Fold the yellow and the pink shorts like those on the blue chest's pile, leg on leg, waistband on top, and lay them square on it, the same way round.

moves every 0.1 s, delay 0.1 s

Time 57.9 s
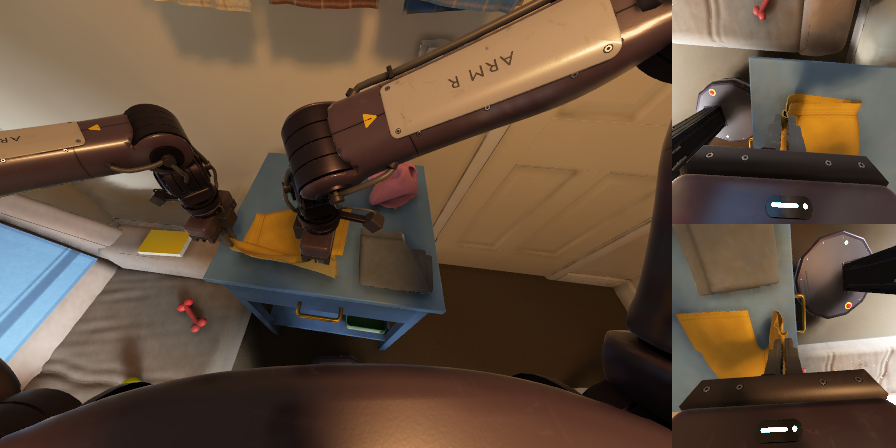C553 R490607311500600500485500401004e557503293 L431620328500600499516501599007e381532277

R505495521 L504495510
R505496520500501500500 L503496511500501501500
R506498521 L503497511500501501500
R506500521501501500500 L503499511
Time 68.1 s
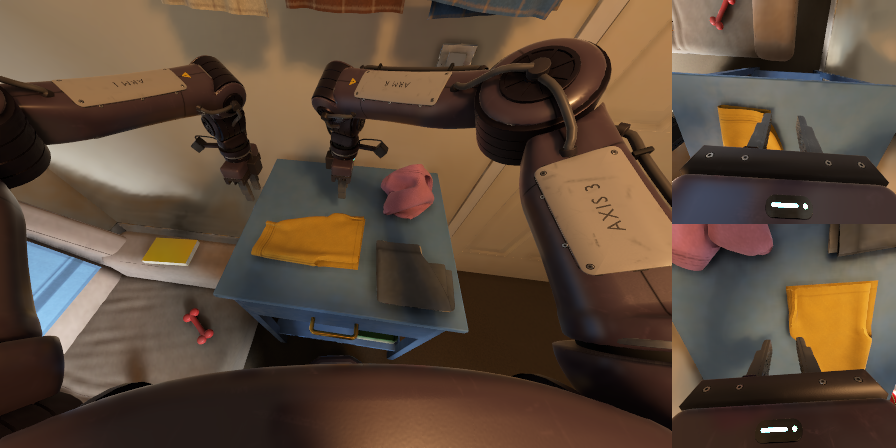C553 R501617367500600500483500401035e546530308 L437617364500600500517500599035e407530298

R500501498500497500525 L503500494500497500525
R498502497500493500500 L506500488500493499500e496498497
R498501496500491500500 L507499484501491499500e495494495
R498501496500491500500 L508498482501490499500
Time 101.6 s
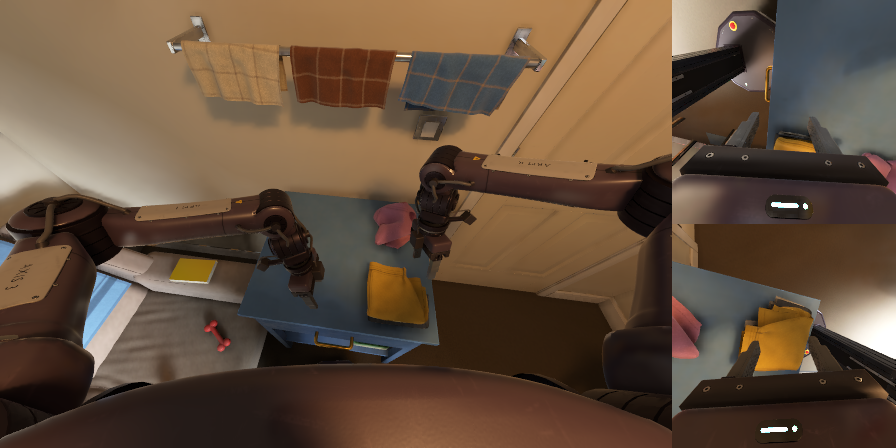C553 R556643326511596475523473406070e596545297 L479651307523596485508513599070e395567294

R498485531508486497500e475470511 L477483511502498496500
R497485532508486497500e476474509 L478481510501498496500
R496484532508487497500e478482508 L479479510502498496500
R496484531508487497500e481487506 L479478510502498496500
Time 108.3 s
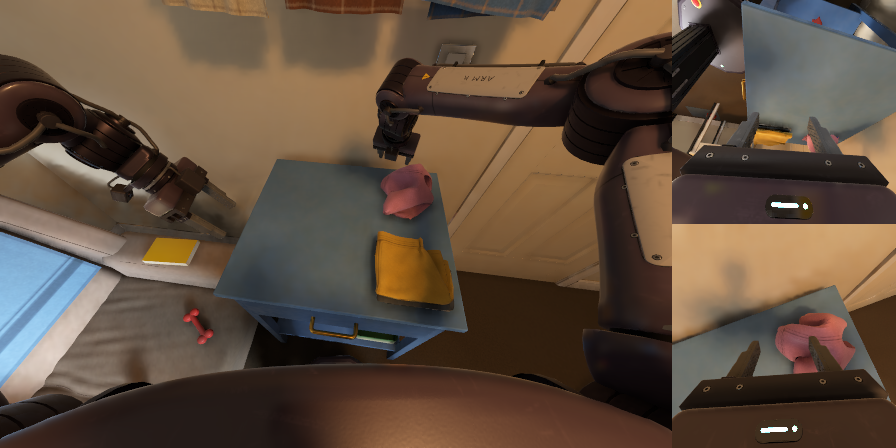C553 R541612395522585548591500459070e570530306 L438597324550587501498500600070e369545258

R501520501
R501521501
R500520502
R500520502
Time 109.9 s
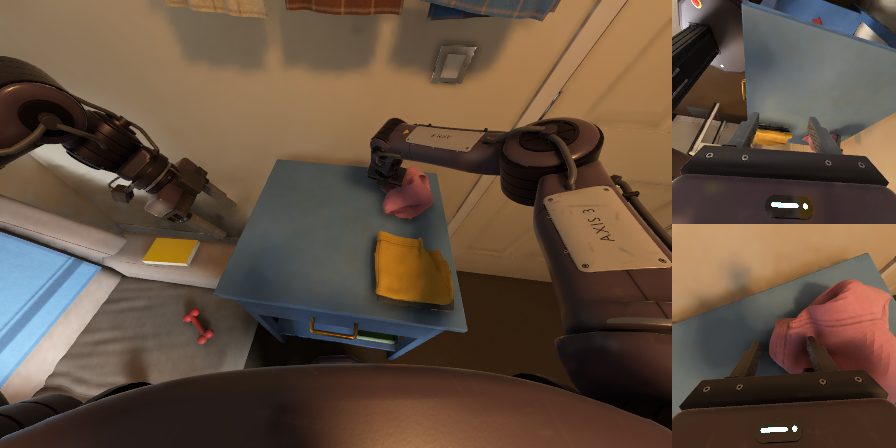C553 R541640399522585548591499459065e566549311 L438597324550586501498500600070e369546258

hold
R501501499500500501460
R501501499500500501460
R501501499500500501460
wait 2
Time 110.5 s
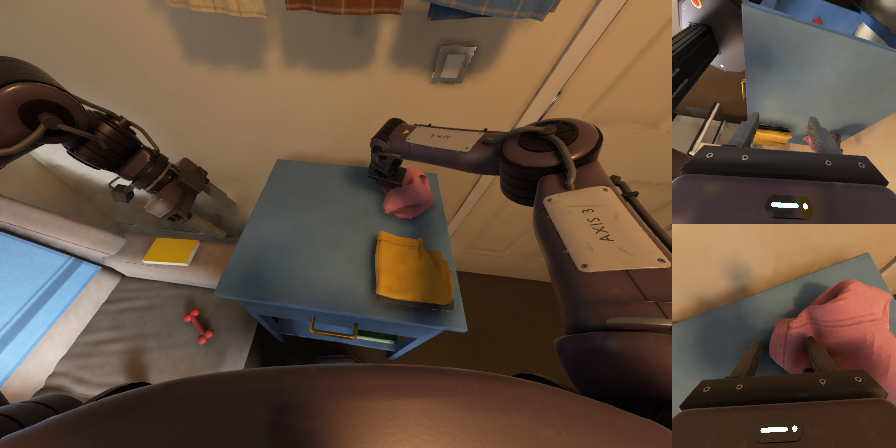C553 R541640399522585548591500459050e566549311 L438597324550587501498500600070e369546258

R501501499501500500460
R500500499501500500490
R500500499500499501490
R500500499500499501491
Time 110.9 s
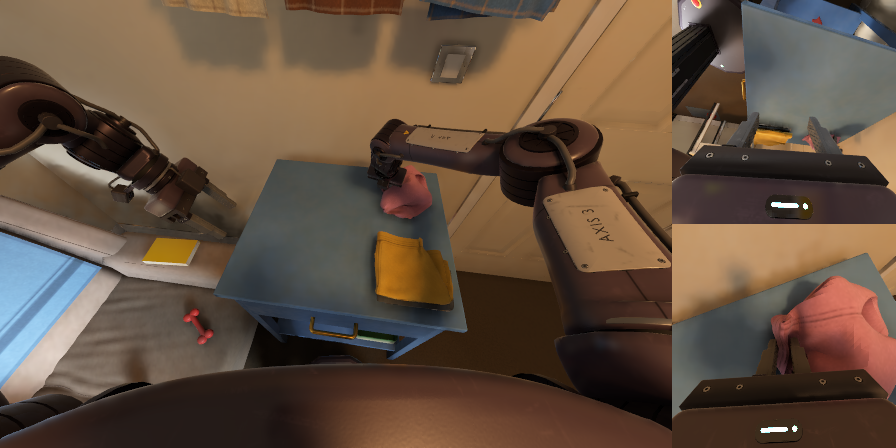C553 R541640399522585549591500460010e566549311 L438597324550586501498500600070e369546258

R500499499500500500495
R501499499500500500492
R501500499500500500490
R501500499500500500493
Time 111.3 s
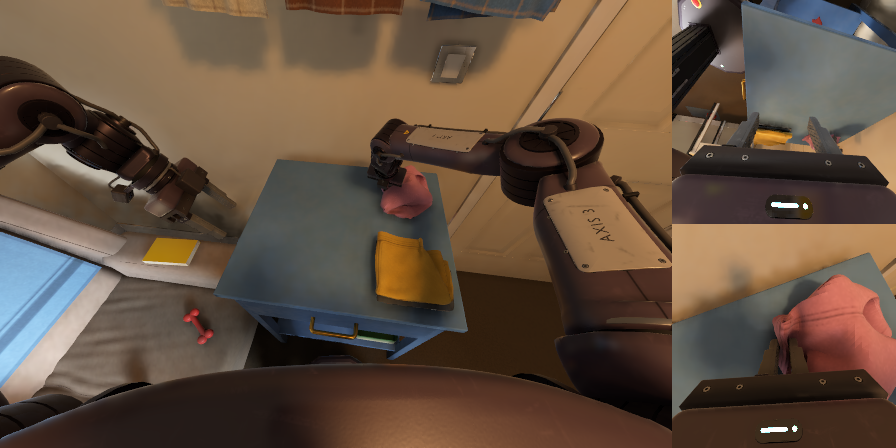C553 R541640399522585548591500460005e566549311 L438597324550587501498500600070e369546258

R501500499500500500495
hold
hold
hold
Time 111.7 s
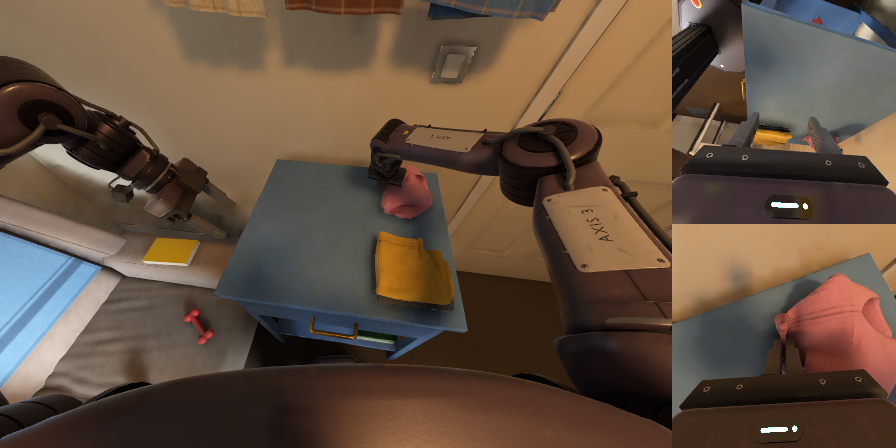C553 R541640400522585548591499460005e566549311 L438597324550587501498500600070e369546258

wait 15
R501498498 L501498499
R501493498e498496500 L501493499e501494503
R501486499e497489501 L501486499e501487503
R501479499e497483501 L501480498e501480503
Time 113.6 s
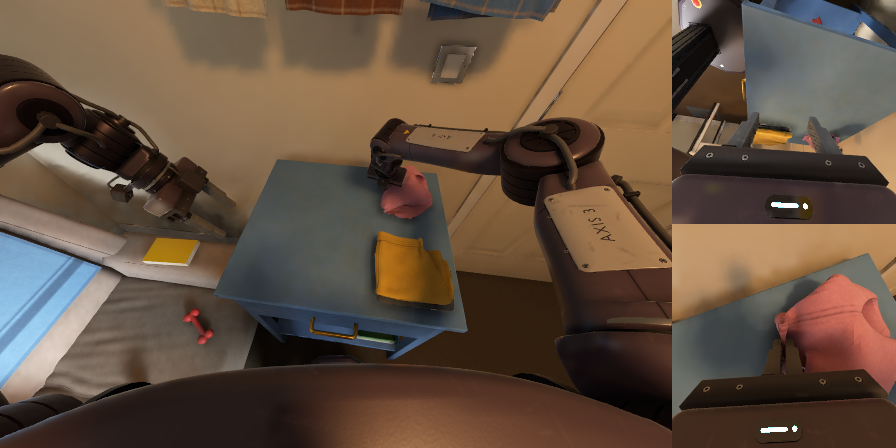C553 R541640399522585548591499460005e566548310 L438596324550586501498500600070e369544258

R501475499e497479501 L501475498e501477503
R501472499e498477500 L501471499e502476504
R501474499e498479500 L501474499e502478504
R502479499e497483501 L501480499e501481503
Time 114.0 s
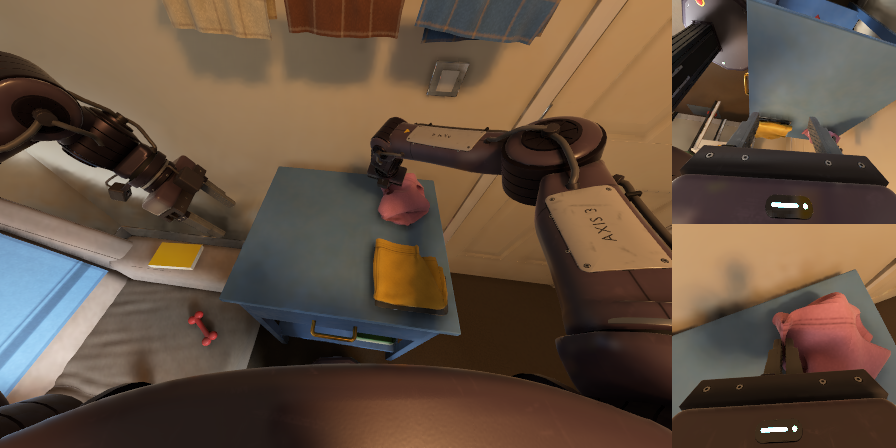C553 R541638399522585549592500460005e566547310 L438595324550587501498500600070e369544258

R502481499e497484501 L501482499e501481503
R501480498e497483501 L501480499e501480503
R501480498e497483501 L502480499e501480503
R501482498e497484501 L502482498e501481503
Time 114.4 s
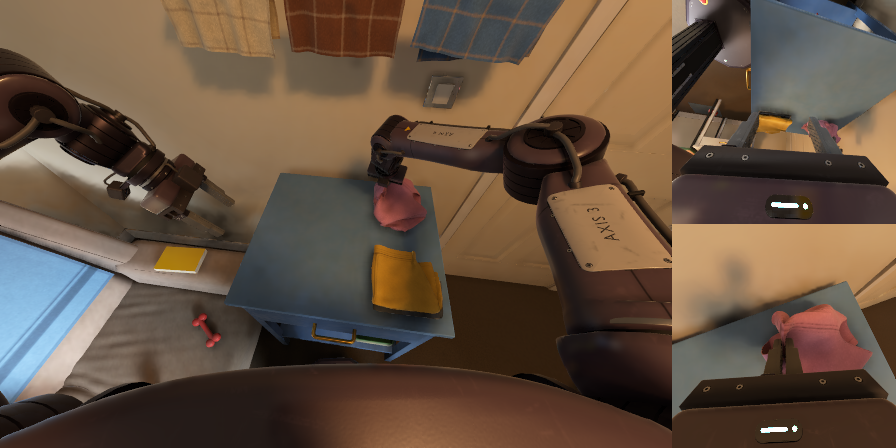C553 R541638399522585548591500460005e566547310 L438595324550586501498500600070e369544258

R501480499e497483501 L501480498e501480503
R501477499e497480501 L501477499e501478503
R501477499e497480501 L501477499e501477504
R501481498e496482501 L501481498e501478503
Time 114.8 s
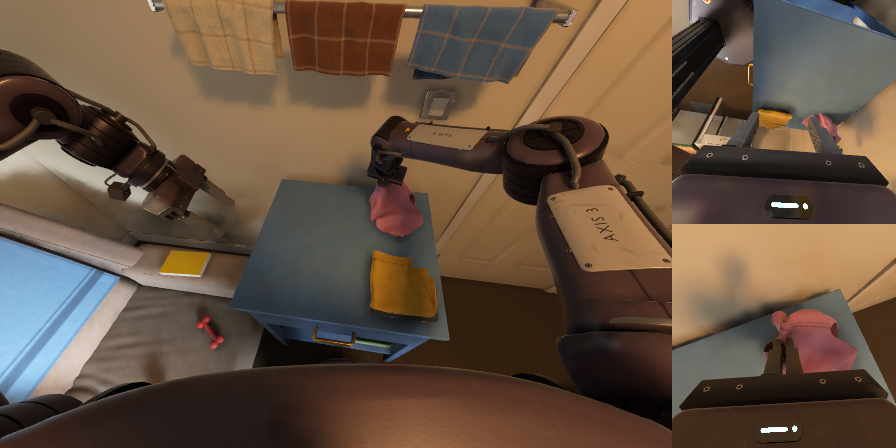C553 R541638399522585548591500460005e566547310 L438595324550586501498500600070e369544258

R501487498e495487501 L501487498e501482502
R501494499 L501494499
R501498499
hold
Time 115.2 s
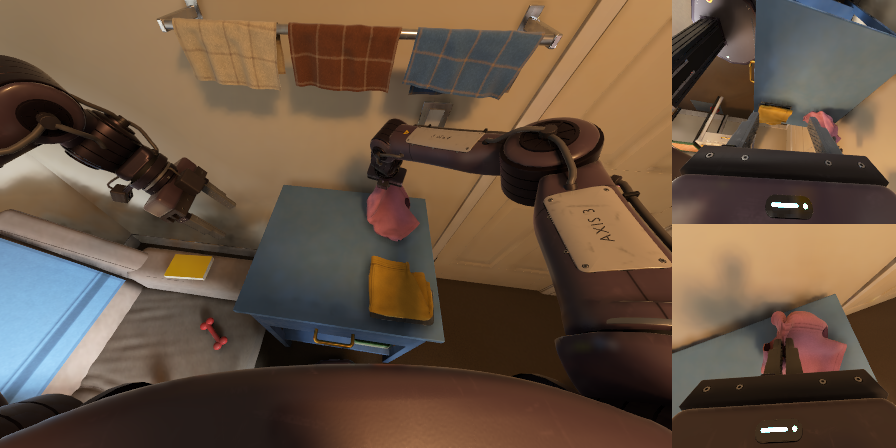C553 R541640399522585548591499459005e566549311 L438597324550587501498500600070e369545258

hold
hold
hold
hold
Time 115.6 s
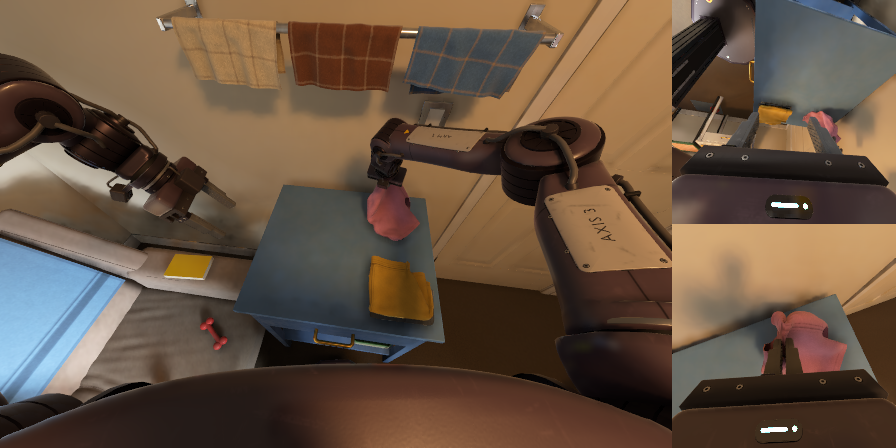C553 R541640399522585548591500460005e566549310 L438596324550587501498500600070e369545258

hold
R501492498500501501500
R501486496500502501500
R501482495499502501500
R500481495498502501500
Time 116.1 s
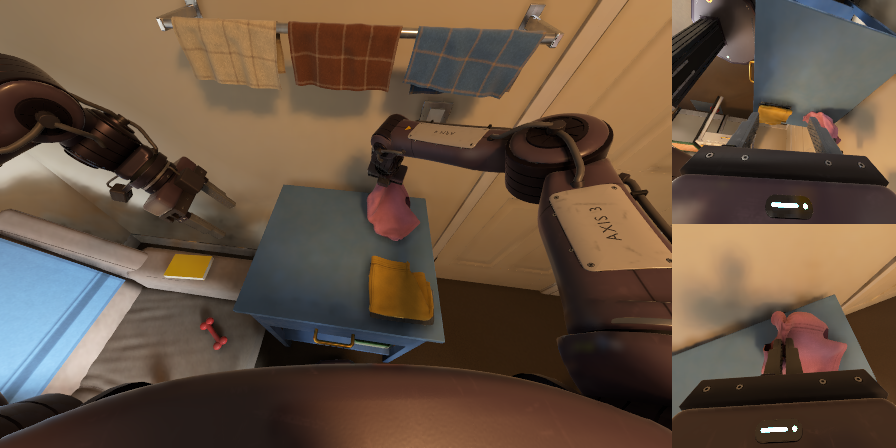C553 R541635398522585547591500458005e567546310 L438596324550587501498500600070e369545258

R500479495499503501500
R499479494499503500500
R499478493498503500500
R498476492498503501500
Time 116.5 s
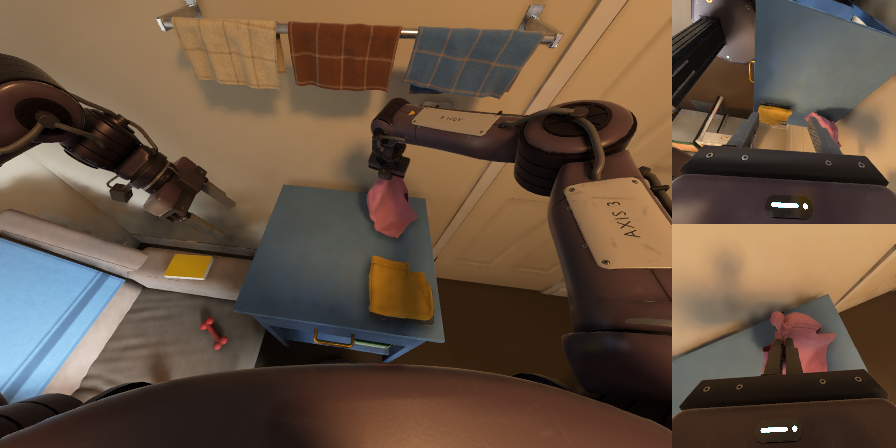C553 R540626396523587544589500454005e567542309 L438596324550587501498500600070e369545258

R498476492498503501500
R497475491499503501500
R496475490499504501500
R496475489498504501500
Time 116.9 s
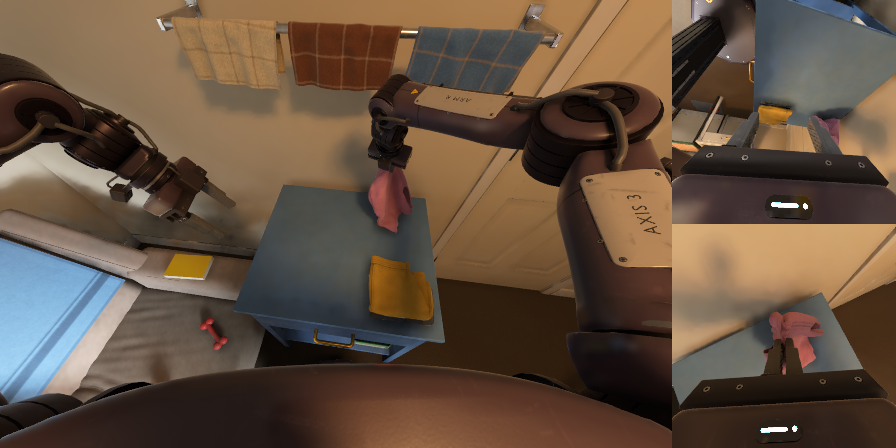C553 R539617394523588542587501450005e568537308 L438596324550587501498500600070e369545258

R495475489498504501500
R495476489498504501500e491488499
R494476488497505502500e488484498
R493476486497507503500e486482497
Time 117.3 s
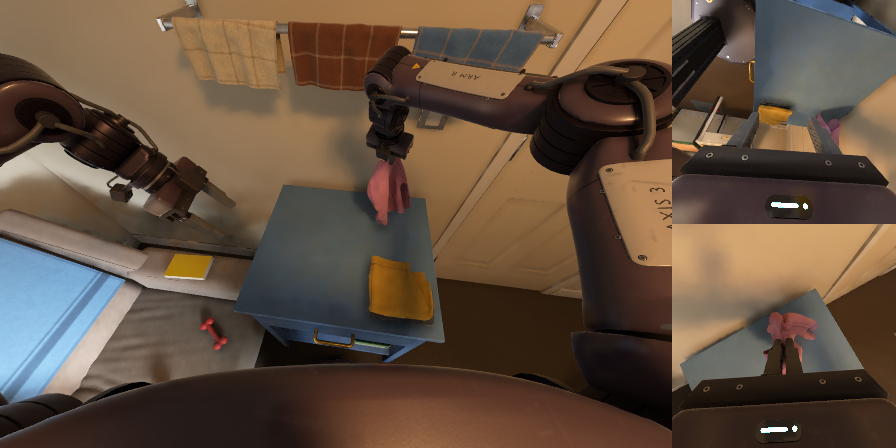C553 R536607389524589538584501445005e565530307 L438597324550587501498500600070e369545258

R490475485496509504500e481481496
R488475484496511504500e477481496
R485474483496512504500e475481494
R483475481495513505500e473482493
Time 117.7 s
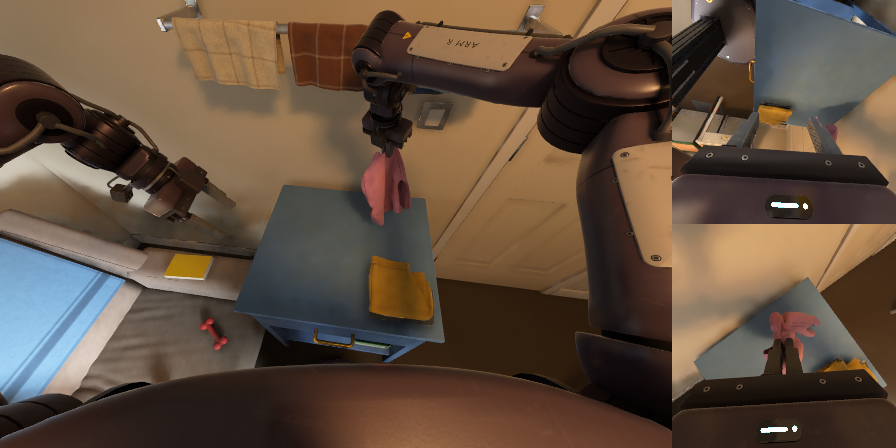C553 R530595382523593528573502432005e558521305 L438597324550587501498500600070e369545258

R481476480495513505500e474485492
R480477479496512505500e475486493
R480479479496512505500e476487492
R481482478495512505500e475488491
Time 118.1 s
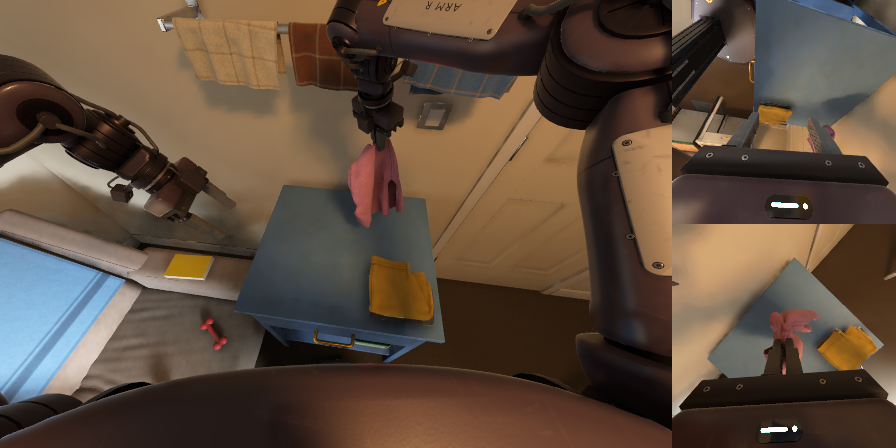C553 R522586375521596519560503420005e549513301 L438597324550586501498500600070e369545258

R482486478495512505500e478490491
R483488479496512505500e483493492
R486492480497511504500e489495494
R488495481498511504500e495495496
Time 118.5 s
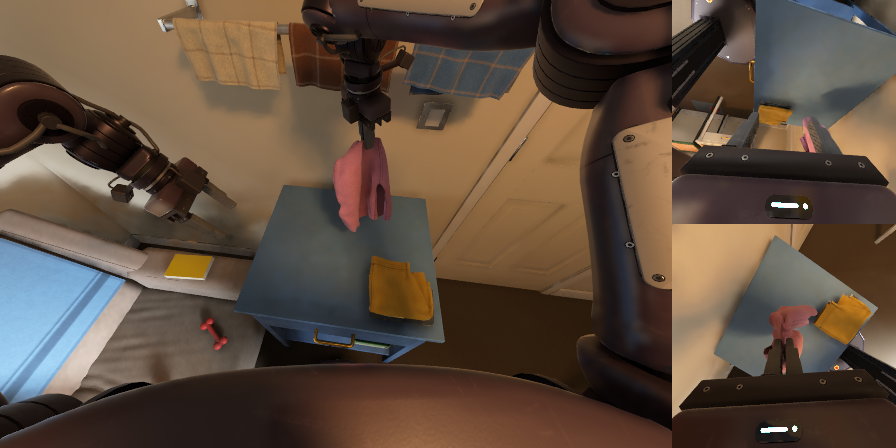C553 R513580367516598509545501411005e543508297 L438597324550586500498500600070e369545258

R489496481498511505500e499494496
R490496481499511505500e502493495
R490497481499511504500e502494495
R490497482499511504500e502495496
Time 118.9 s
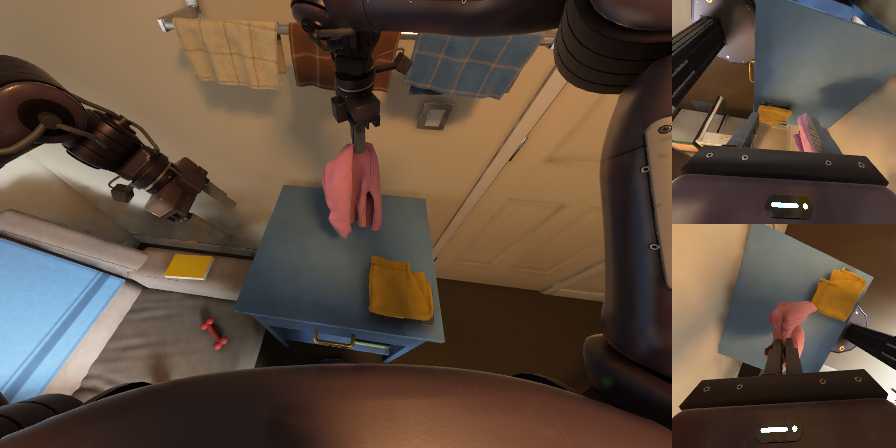C553 R508578359511599505529502404005e545504294 L438597324550587500498500600070e369545258

R491498483499510504500e503495496
R492498484499510504500e505494495
R493498484499509504500e505495496
R494498485499508503500e504496496
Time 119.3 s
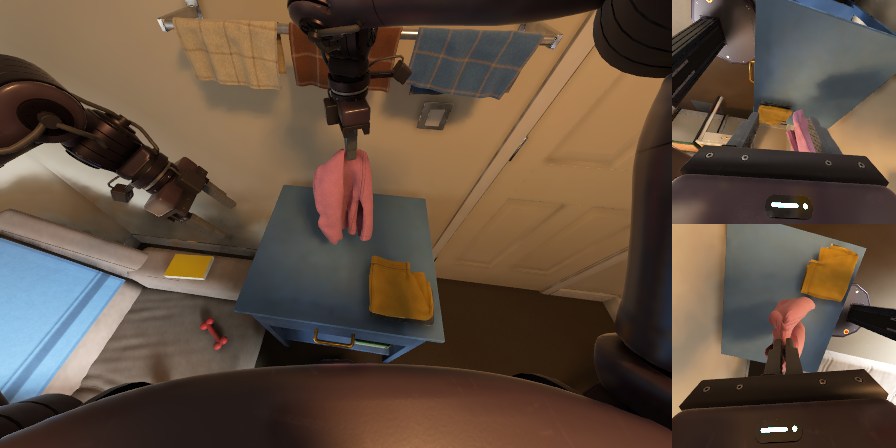C553 R503578353506600502514501401005e549501292 L438597324550586501498500600070e369545258

R495498486499508503500e505497497
R495499487499508503500e506498498
R496499488500507503500
R497499489500506502500
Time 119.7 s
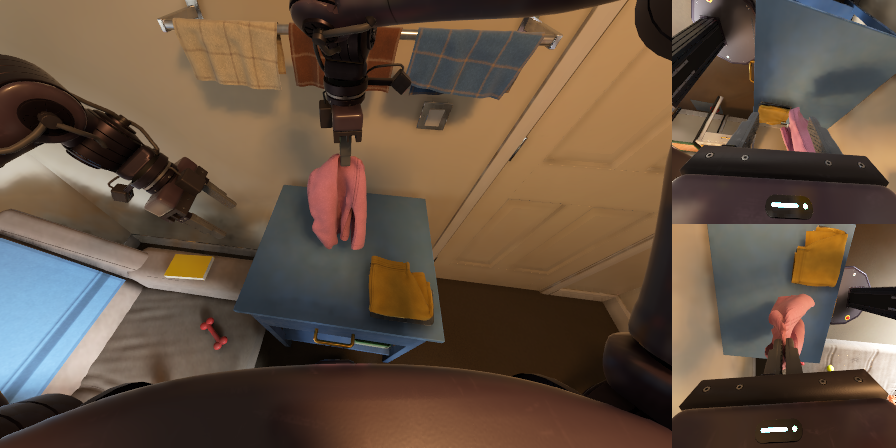C553 R500577347501600501501501400005e553500290 L438597324550586501498500600070e369545258

R499499493
hold
hold
hold
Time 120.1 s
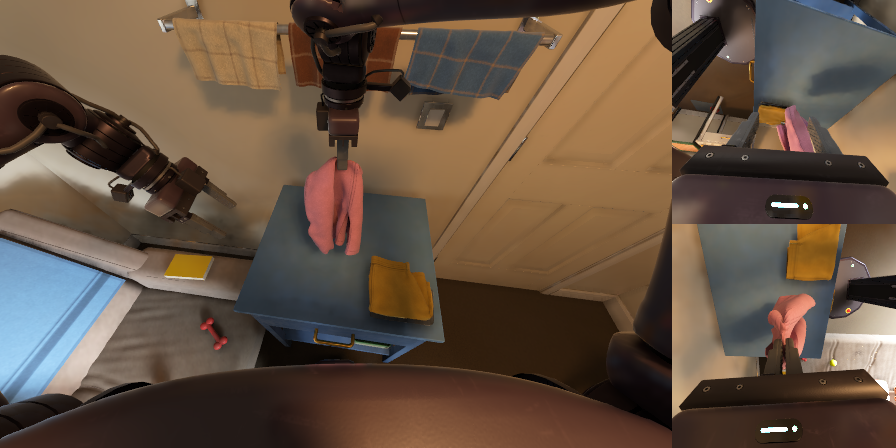C553 R499577345501600501498501400005e554500290 L438597324550587501498500600070e369545258

hold
hold
R502500498500500501500
hold
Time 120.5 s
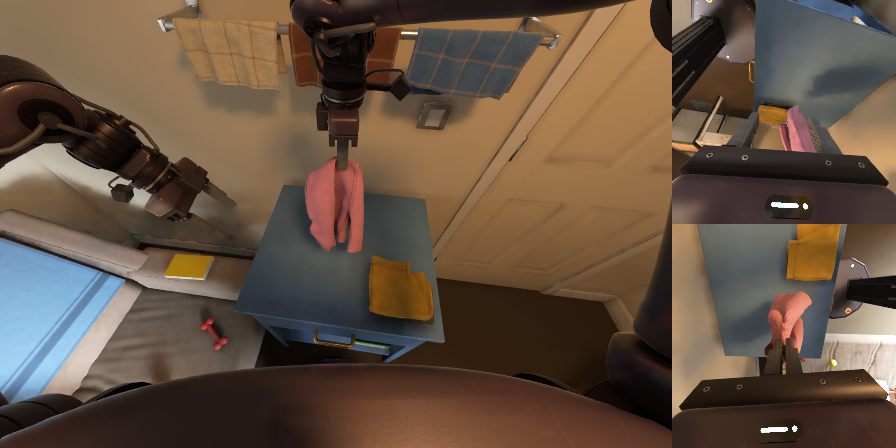C553 R499578345500600501498501400005e554500290 L438597324550587501498500600070e369545258

hold
hold
hold
hold
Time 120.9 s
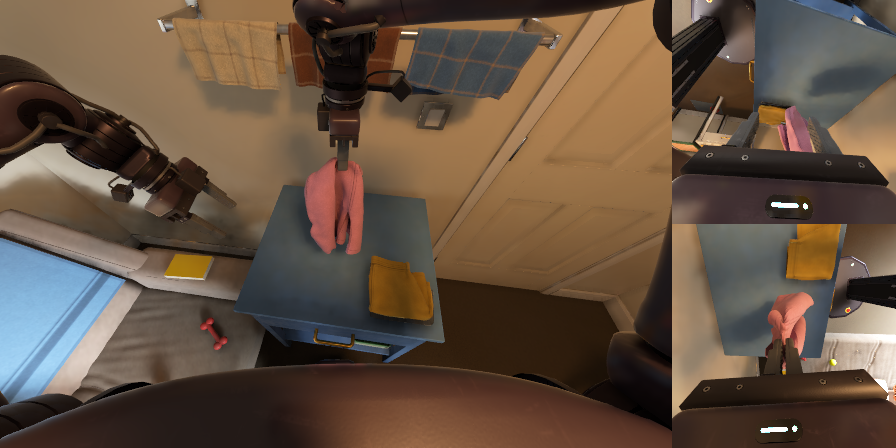C553 R499578345500600501498501400005e554500291 L438597324550587501498500600070e369545258

hold
hold
hold
hold
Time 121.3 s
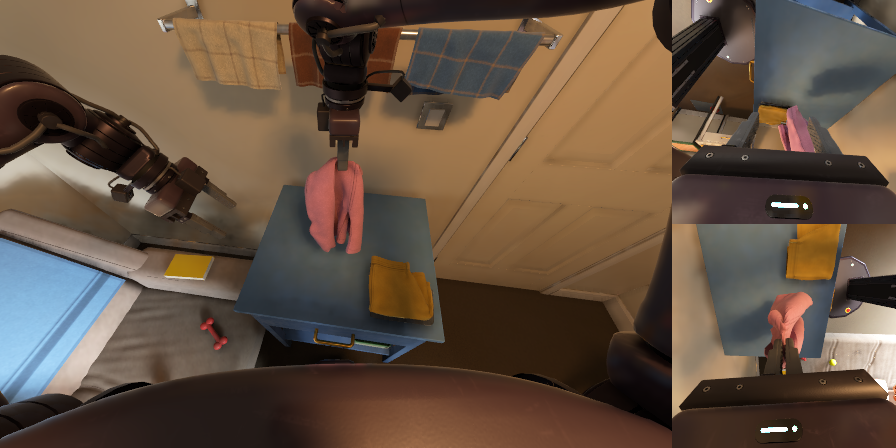C553 R499578345500600501498501400005e554500291 L438597324550587501498500600070e369545258

hold
hold
hold
hold
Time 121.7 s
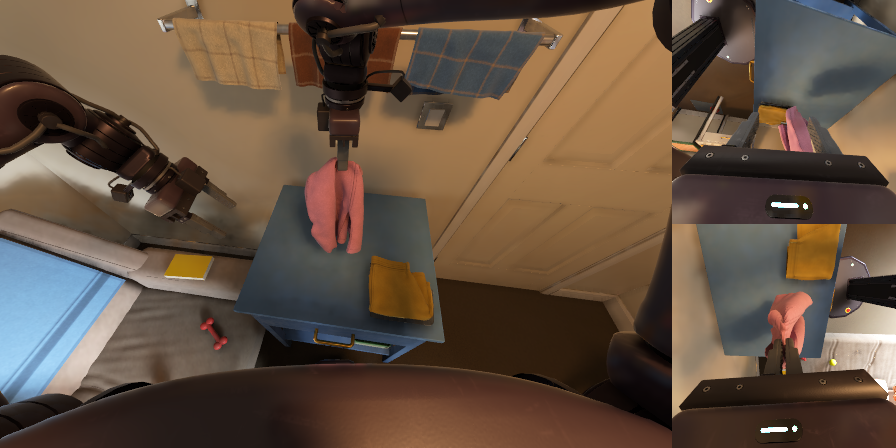C553 R499578345500600501498501400005e554500291 L438597324550587501498500600070e369545258

hold
hold
hold
hold
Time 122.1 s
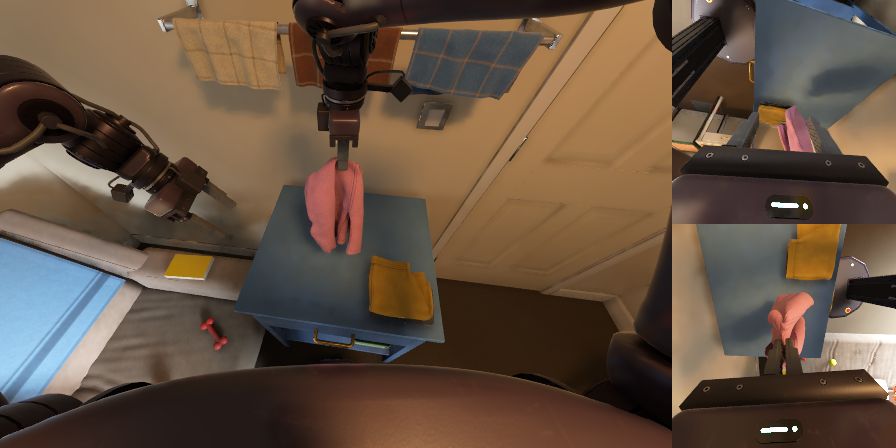C553 R499578345500600501498501400005e554500291 L438597324550587501498500600070e369545258

hold
hold
hold
hold
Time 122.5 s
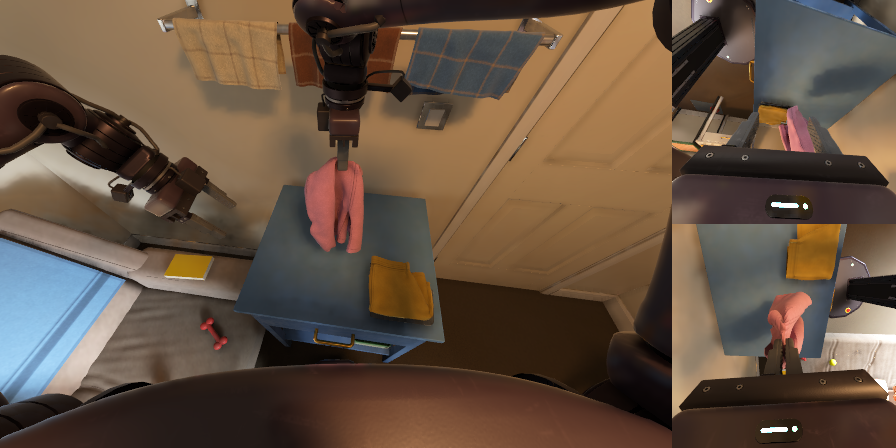C553 R499578345500600501498501400005e554500291 L438597324550587501498500600070e369545258

hold
hold
hold
hold
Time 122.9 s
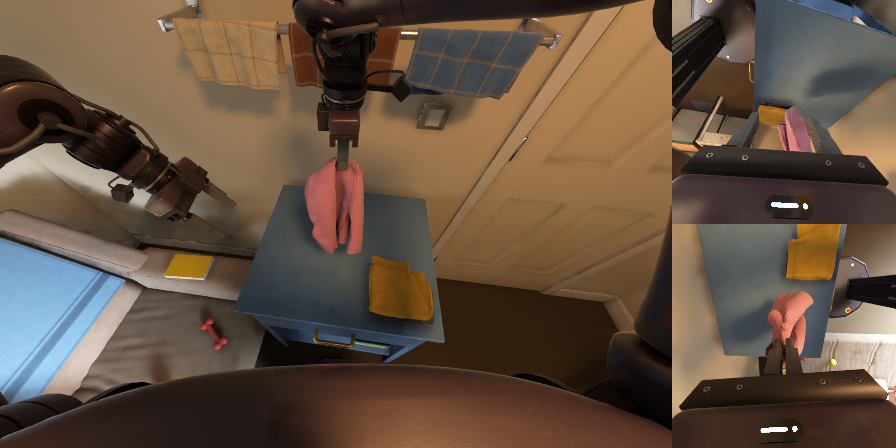C553 R499578345500600501498501400005e554500291 L438597324550587501498500600070e369545258

hold
hold
hold
hold
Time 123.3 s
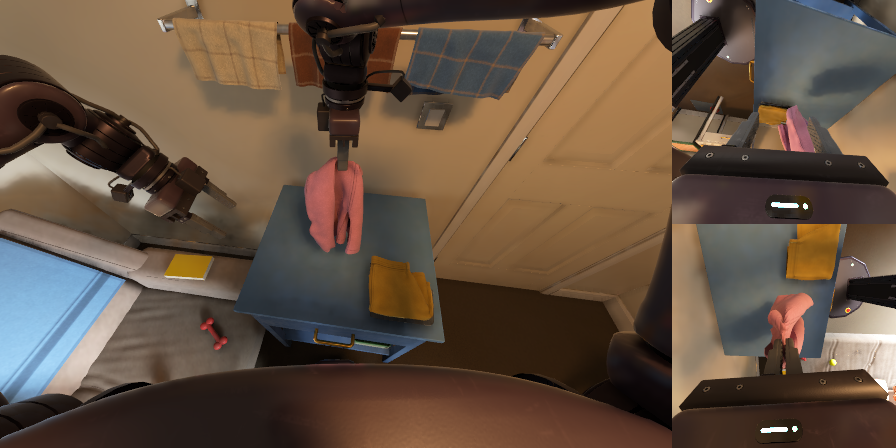C553 R499578345500600501498501400005e554500291 L438597324550587501498500600070e369545258

hold
hold
hold
hold
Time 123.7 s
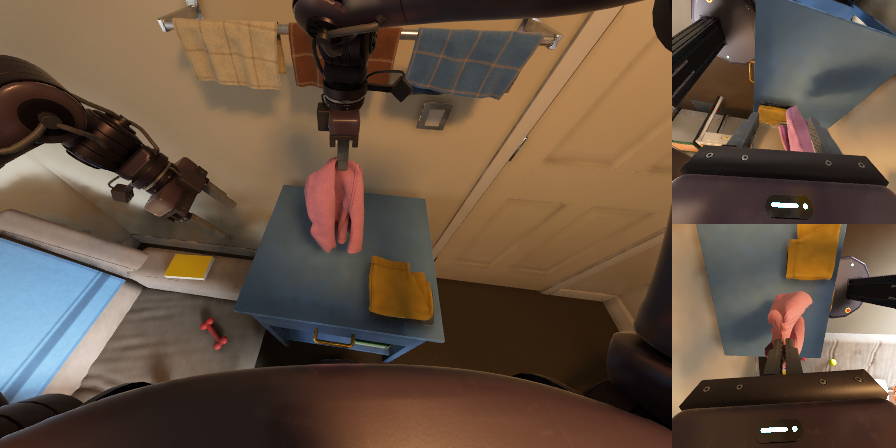C553 R499578345500600501498501400005e554500291 L438597324550587501498500600070e369545258

hold
hold
hold
hold
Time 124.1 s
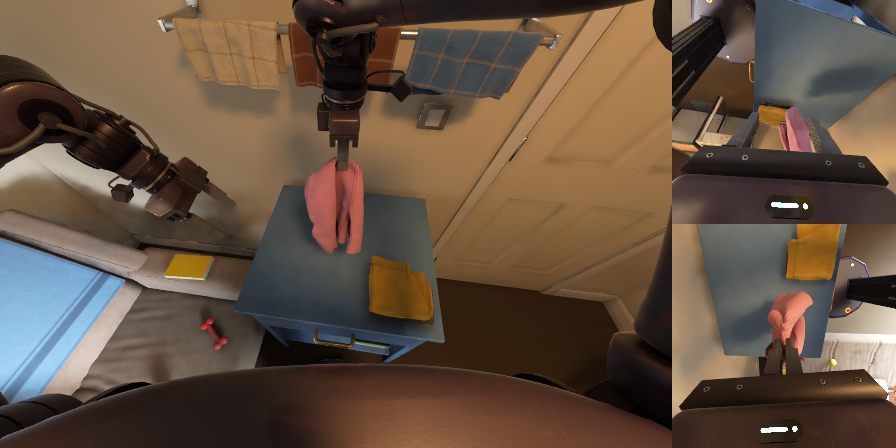C553 R499578345500600501498501400005e554500291 L438597324550587501498500600070e369545258

hold
hold
hold
hold
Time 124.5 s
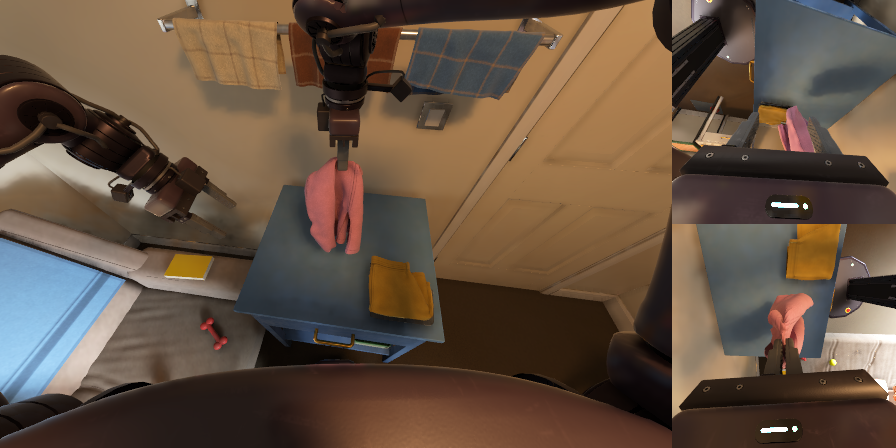C553 R499578345500600501498501400005e554500291 L438597324550587501498500600070e369545258

hold
hold
hold
hold
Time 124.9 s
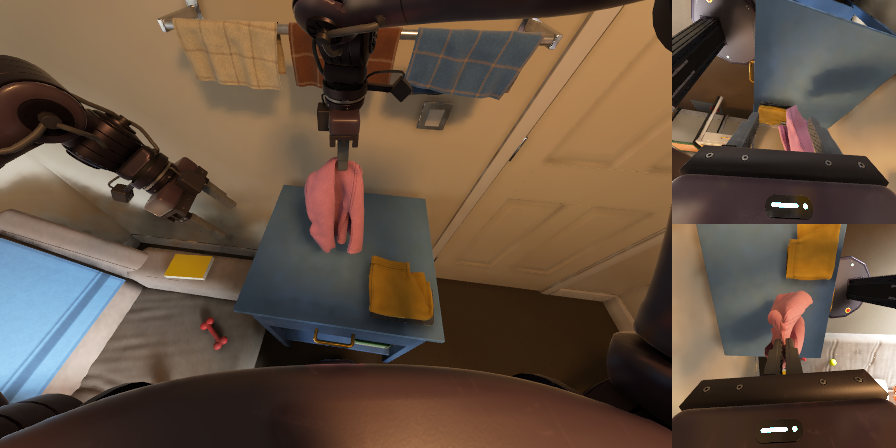C553 R499578345500600501498501400005e554500291 L438597324550587501498500600070e369545258

hold
hold
hold
hold
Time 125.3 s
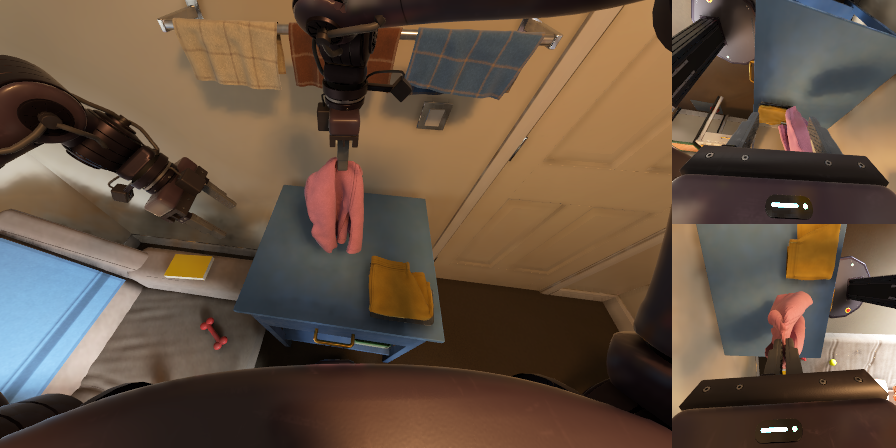C553 R499578345500600501498501400005e554500291 L438597324550587501498500600070e369545258

hold
hold
hold
hold
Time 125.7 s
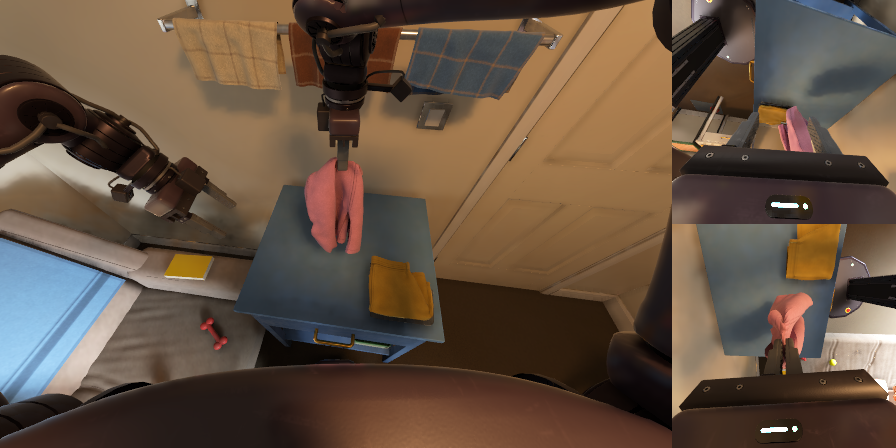C553 R499578345500600501498501400005e554500291 L438597324550587501498500600070e369545258

hold
hold
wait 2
L502499499
L504497502500500498500
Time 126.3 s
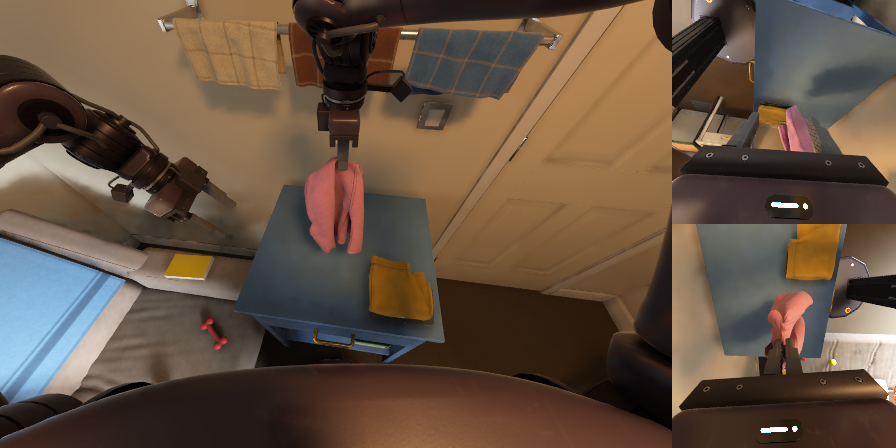C553 R499578345500600501498501400005e554500291 L438597324550587501498500600070e369545258

L507494505500500496500
L509493507500500495500
L510492509501500494500
L511490510501500493500
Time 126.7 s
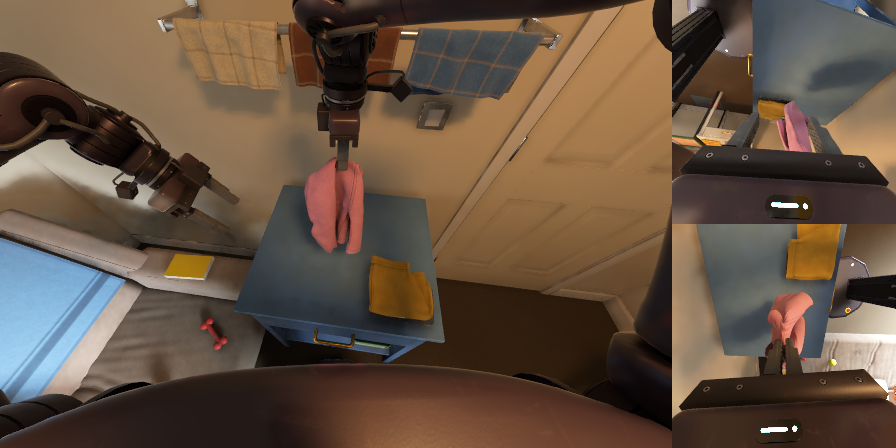C553 R499578345500600501498501400005e554500291 L442594328557582501498500600070e370545260

L512490510500500493500
L513489512500500492500
L513489513501500492500
L513489513501500491500
